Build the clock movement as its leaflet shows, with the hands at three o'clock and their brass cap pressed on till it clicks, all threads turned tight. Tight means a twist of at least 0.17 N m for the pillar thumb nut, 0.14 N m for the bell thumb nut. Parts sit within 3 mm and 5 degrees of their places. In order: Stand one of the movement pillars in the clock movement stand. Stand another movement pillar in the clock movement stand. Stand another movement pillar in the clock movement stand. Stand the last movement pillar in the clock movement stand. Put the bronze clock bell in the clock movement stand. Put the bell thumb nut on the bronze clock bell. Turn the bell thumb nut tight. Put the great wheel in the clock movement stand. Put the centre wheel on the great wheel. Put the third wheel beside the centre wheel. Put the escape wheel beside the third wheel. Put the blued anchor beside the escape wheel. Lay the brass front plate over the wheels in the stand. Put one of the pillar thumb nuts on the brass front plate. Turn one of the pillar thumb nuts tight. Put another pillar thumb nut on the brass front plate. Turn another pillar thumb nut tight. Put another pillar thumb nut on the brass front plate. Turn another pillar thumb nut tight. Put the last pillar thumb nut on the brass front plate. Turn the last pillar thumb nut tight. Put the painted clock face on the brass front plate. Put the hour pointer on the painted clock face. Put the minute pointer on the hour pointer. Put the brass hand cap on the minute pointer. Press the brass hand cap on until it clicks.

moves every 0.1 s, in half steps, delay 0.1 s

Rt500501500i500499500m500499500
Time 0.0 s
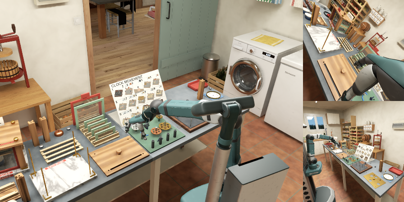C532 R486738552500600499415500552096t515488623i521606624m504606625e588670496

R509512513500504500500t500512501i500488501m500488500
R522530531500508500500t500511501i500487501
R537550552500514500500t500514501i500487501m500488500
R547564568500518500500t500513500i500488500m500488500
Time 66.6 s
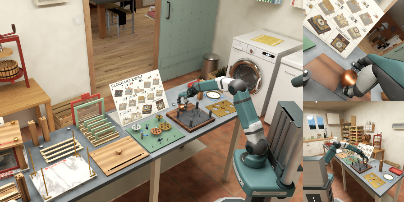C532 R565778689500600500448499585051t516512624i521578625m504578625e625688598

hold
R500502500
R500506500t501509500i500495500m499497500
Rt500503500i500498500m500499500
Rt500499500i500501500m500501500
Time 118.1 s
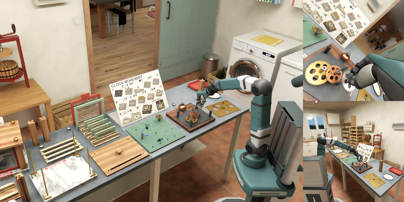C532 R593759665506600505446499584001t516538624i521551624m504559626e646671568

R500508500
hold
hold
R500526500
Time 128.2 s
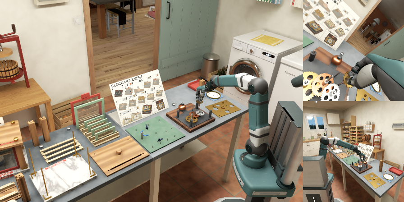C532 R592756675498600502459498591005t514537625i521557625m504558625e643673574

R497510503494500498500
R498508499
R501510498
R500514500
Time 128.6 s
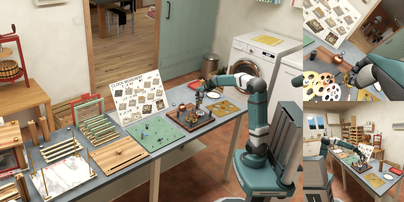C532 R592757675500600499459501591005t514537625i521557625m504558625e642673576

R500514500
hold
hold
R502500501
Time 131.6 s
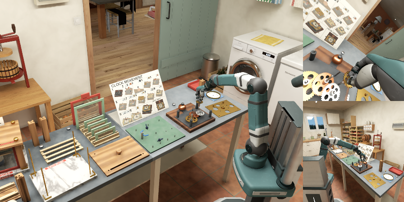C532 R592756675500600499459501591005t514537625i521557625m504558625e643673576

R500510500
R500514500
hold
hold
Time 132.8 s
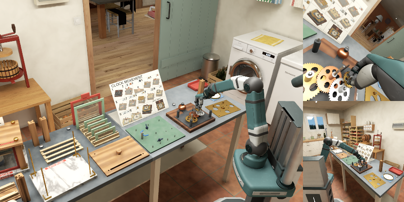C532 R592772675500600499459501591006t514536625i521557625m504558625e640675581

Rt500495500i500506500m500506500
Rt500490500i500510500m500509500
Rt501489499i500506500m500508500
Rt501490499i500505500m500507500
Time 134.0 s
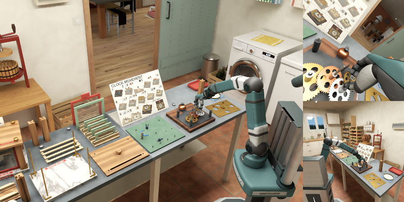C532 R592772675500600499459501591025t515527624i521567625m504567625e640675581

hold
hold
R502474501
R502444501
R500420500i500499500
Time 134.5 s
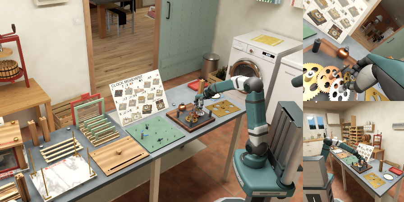C532 R592771675500600499459501591024t515527624i521567626m504566625e640675581

R497420497t500499500i500500499m500501500
R483434489500496500500
R464458477500490500500
R440480458500484500500
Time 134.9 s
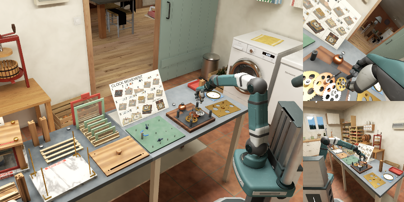C532 R591755674499600499458501591025t515526625i521567625m504567625e643673575

R417492444500478500500i500500501
R406502435500476500500
R401510431500474500500
R400518428500474500500
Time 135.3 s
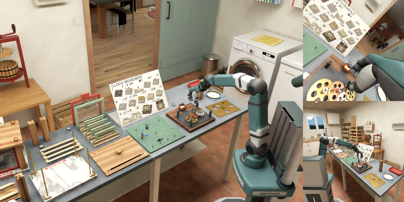C532 R577753664500600499446501584026t515526625i521568626m504567625e641672572

R400520428500474500500
R400522428499476502500
R399522430499476502500
R400522428499476502500
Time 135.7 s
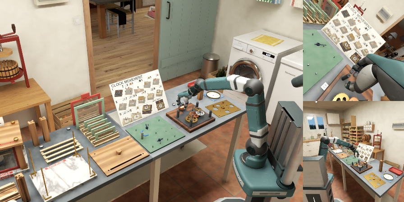C532 R557756650501600500432501573026t515526625i521567626m504567625e636673572

R398522428500476500500
R398522428499476502500
R398522428501478503500
R400522428501478503500
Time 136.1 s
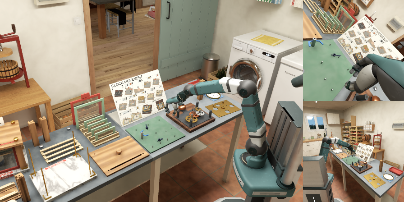C532 R538761637501600500420501560026t515526625i521567626m504567625e628676573

R401522426499478502500
R401522426499480502500
R401522426499480502500
R400522428499480502500
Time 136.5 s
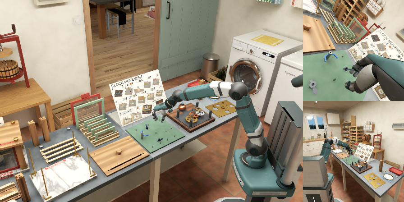C532 R518765623500600500412500548026t515526625i521567626m504567625e617680573

R403522430499482502500
R417518440499486502500
R436514452499488502500
R462508471
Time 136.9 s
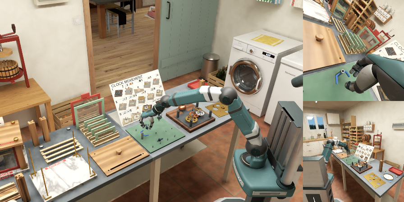C532 R499769610501600500407500536026t515526625i521567626m504567625e605687572

hold
hold
hold
R499514497
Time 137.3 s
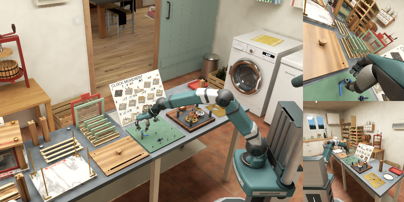C532 R494770606500600500406500534026t515526625i521567626m504567625e602689572

R499526497
R501532498
R500528500
R500518500
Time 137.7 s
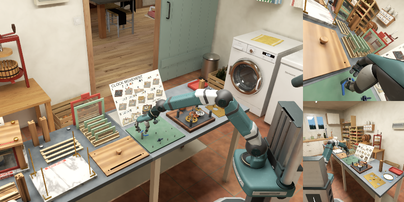C532 R494774606500600500406500534026t515526625i521567626m504567625e600690572

hold
hold
Rt500506500i500494500m500495500
hold
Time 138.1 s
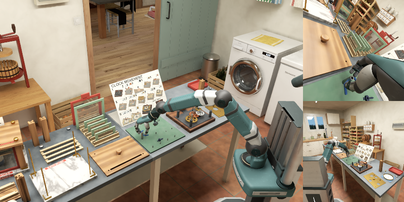C532 R494777606500600500406500534026t515526625i521567626m504567625e600691572

Ri500493500m500495500
Rt500505500i500493500m500495500
Rt500505500i500493500m500495500
Rt500505500i500493499m500495500
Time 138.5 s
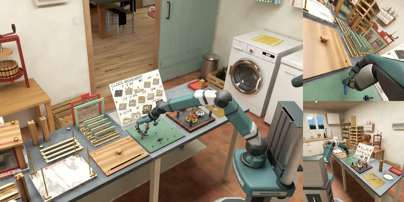C532 R494777606500600500406500534011t515533625i521559626m504560625e600691572

Rt500505500i500493499m500495500
Rt500502499i500497499m500499500
Rt500507498i500496499m500499499
Rt501510497i499495498
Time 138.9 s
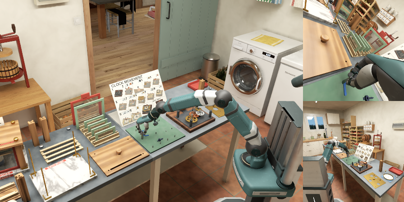C532 R494777606500600500406500534006t515534625i521554626m504557626e600691572

Rt501509497m500498498
Rt501508497i499494498m501495498
Rt500505498i500497499
Rt500504499
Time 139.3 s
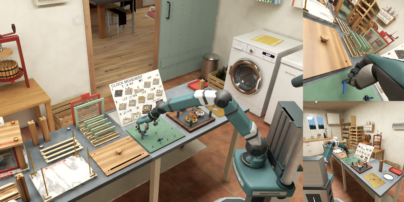C532 R494777606500600500406500534003t516537624i521552625m504558625e600691572

Ri500498500
R500496500
R502476501t500506498m500496498
R505456504
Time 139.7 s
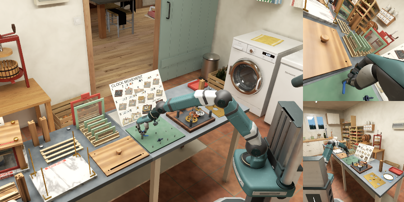C532 R494776606500600500406500534003t515536624i521552626m505558625e600691572

R518452514500502500500
R535462530500506500500
R556472547500512500500t500507498
R572476560500514500500t500508498i500497498
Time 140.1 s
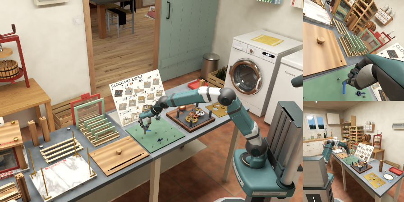C532 R499768610500600500407500537003t516537624i521552626m504558625e604687572

R583480567500516500500m500495498
R586480570500518500500
R587480573500520500500
R586480575501520498500
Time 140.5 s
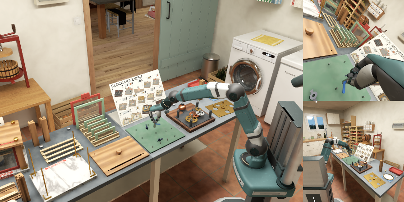C532 R516763623499600500412499548002t516537624i522551625m504558625e615681573

R588480575501520498500
R589480573501520498500
R589480573501520498500
R587480573501520498500
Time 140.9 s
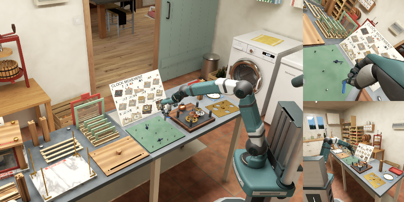C532 R533759637499600500420499560002t516537624i522551625m504558625e625677574

R587480573501522498500
R588480575500522500500
R591482574501522498500
R591480574501522498500
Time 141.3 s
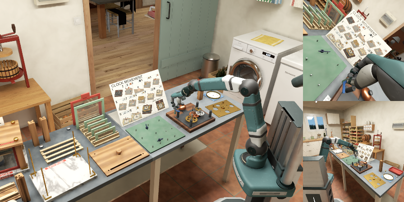C532 R550756651499600501430499571002t516537624i522551625m504558625e632675574

R589482573501522498500
R588486575500522500500i499499500m501494498
R591496574500524500500
R589506572500522500500
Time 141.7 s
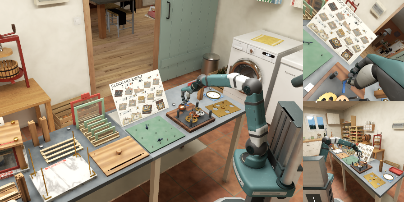C532 R568753666499600500442499581002t516537624i521552625m504558626e637674575

R576514562501518498500
R560516549501514498500
R536512528
hold
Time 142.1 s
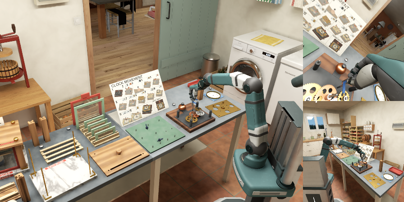C532 R581755677500600500452500588003t516537624i521552625m505558626e639675579

R505500504
hold
hold
hold
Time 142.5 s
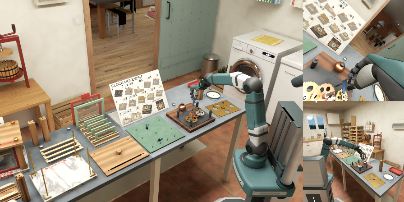C532 R582755677500600501452500588003t516537624i521552625m505558626e639675580

R500500500503498499500
R499504497503494497500
R499506497505492498500
R499506497505492498500
R498506499
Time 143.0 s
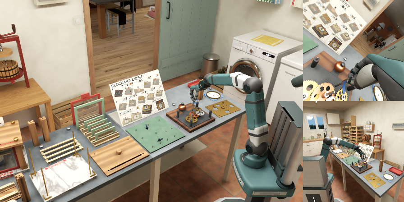C532 R582756677501600503449498586003t516537624i521552625m505558626e639675579

R498506499
R500510500500500500500
R500512500
R500510500
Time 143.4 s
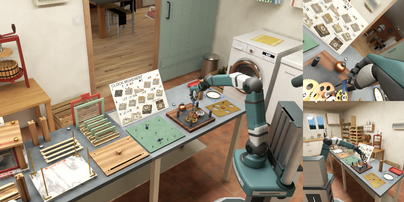C532 R582758677502600504448497585003t516537624i521552625m505558626e639675580

Rt499507498m500493496
hold
hold
R500526500
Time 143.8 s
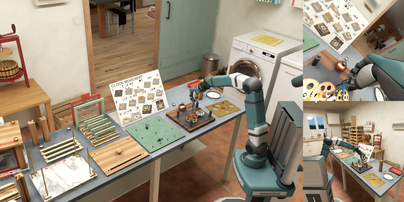C532 R582759677502600504448497585003t516537624i521552625m504558625e638675580

R500554500
R500566500
R500556500
R500532500
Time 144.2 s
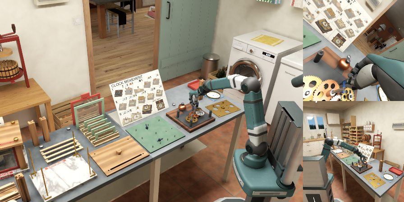C532 R582768677502600504448497585003t516537624i521552625m504557625e637676583

hold
hold
R500502500502494494500
R500502500504486491500
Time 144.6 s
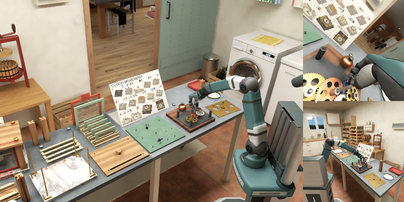C532 R582772677502600504448497585003t516537624i521552625m504557625e636677584

R499502497503484488500
R498502499502486490500
hold
R500500500501496498500
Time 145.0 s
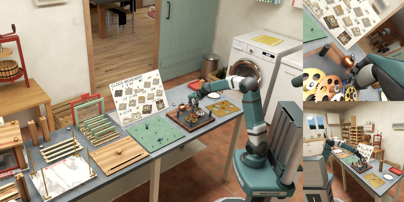C532 R582772677508599507440500580002t516537624i521552625m504557625e636677585

hold
hold
R500502500t498505498m500496498
Rt499502500i500499500m500499500
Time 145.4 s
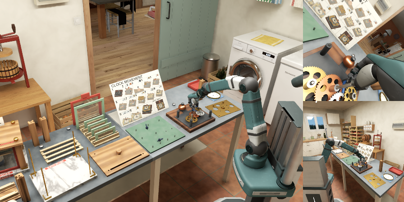C532 R582772677509599507438500579002t516537624i521552625m504557625e636677585

Rt500499500i500501500m500501500
Rt500497500i500504500m500503500
Rt501495500i500506500m500505500
R500500500t500490500i500516501m500510500
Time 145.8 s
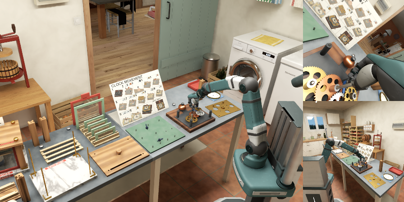C532 R582772677509599507438500579007t515535625i521554625m504560625e636677585

Rt500493500i500512500m500507500
Ri500508500m500503500
hold
hold
